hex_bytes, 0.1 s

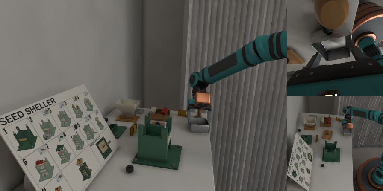R 283 411 1019, -5 90 -42, 99 0 -11, 87. Camera 446, 0 25 97, 100 -1 0

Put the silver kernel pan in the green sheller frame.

7A480B7AD81B80F8344D5
